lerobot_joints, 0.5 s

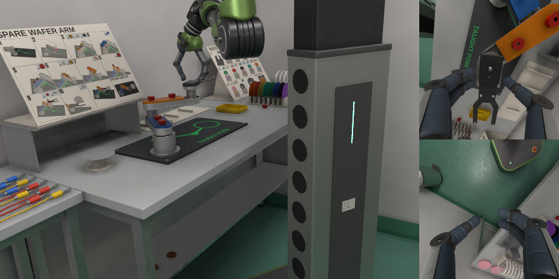R joints 40 -13 131 -38 -100 -121, 262 -462 230, 0 0 -100, 37 93 0, 31, tips 0 -25 145, 12 24 146, -12 24 147. L joints -11 -24 134 -32 -87 -129, 344 229 208, 0 0 -100, 71 71 0, 49, tips 0 34 145, 12 -32 146, -12 -33 147. Torso joints 816. Base. Camera -924 743 403, 87 -39 -30, -42 -90 -6
{"right_j1.pos": 40.2, "right_j2.pos": -13.5, "right_j3.pos": 130.7, "right_j4.pos": -38.0, "right_j5.pos": -99.6, "right_j6.pos": -121.2, "right_grip.pos": 25, "right_thumb_x.pos": 0.0, "right_thumb_y.pos": -24.8, "right_thumb_z.pos": 145.0, "right_index_x.pos": 11.5, "right_index_y.pos": 23.8, "right_index_z.pos": 146.5, "right_middle_x.pos": -11.5, "right_middle_y.pos": 23.8, "right_middle_z.pos": 146.6, "left_j1.pos": -11.2, "left_j2.pos": -23.6, "left_j3.pos": 134.4, "left_j4.pos": -32.4, "left_j5.pos": -86.5, "left_j6.pos": -128.9, "left_grip.pos": 39, "left_thumb_x.pos": 0.0, "left_thumb_y.pos": 33.6, "left_thumb_z.pos": 145.3, "left_index_x.pos": 11.5, "left_index_y.pos": -32.5, "left_index_z.pos": 146.2, "left_middle_x.pos": -11.5, "left_middle_y.pos": -32.7, "left_middle_z.pos": 146.8, "t1.pos": 815.8, "forward.pos": 0.0, "left.pos": 0.0, "turn_left.pos": 0.0}

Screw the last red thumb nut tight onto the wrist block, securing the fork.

{"right_j1.pos": 40.2, "right_j2.pos": -13.5, "right_j3.pos": 130.7, "right_j4.pos": -38.0, "right_j5.pos": -99.6, "right_j6.pos": -121.2, "right_grip.pos": 25, "right_thumb_x.pos": 0.0, "right_thumb_y.pos": -24.9, "right_thumb_z.pos": 145.0, "right_index_x.pos": 11.5, "right_index_y.pos": 24.1, "right_index_z.pos": 146.9, "right_middle_x.pos": -11.5, "right_middle_y.pos": 23.6, "right_middle_z.pos": 146.9, "left_j1.pos": -27.5, "left_j2.pos": -21.7, "left_j3.pos": 136.8, "left_j4.pos": -34.5, "left_j5.pos": -92.5, "left_j6.pos": -127.4, "left_grip.pos": 39, "left_thumb_x.pos": 0.0, "left_thumb_y.pos": 33.5, "left_thumb_z.pos": 145.4, "left_index_x.pos": 11.5, "left_index_y.pos": -32.2, "left_index_z.pos": 146.2, "left_middle_x.pos": -11.5, "left_middle_y.pos": -32.6, "left_middle_z.pos": 146.9, "t1.pos": 815.8, "forward.pos": 0.0, "left.pos": 0.1, "turn_left.pos": 0.0}
